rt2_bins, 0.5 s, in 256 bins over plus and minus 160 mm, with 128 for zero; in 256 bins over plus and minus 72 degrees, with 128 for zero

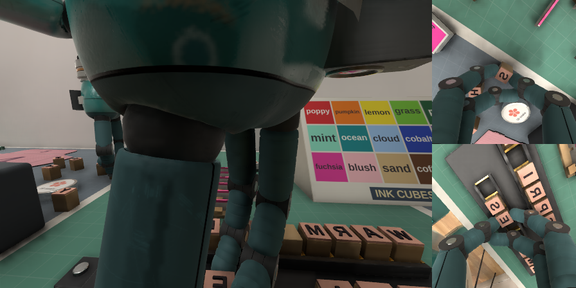R 248 7 34, 4 1 -100, 89 -45 3, 0, tips 0 -13 145, 12 15 147, -12 -11 127. L 448 230 28, 0 0 -100, -85 -52 0, 0, tips 0 14 145, 12 -14 147, -12 12 127. Base. Camera 183 8 123, 98 9 -19, 9 -100 0

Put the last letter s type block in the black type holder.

0 128 128 128 128 128 128 222 128 109 131 128 142 131 128 128 128 128 128 128 128 128 128 255 128 128 128 128 128 128 128 128 128 128 128 128
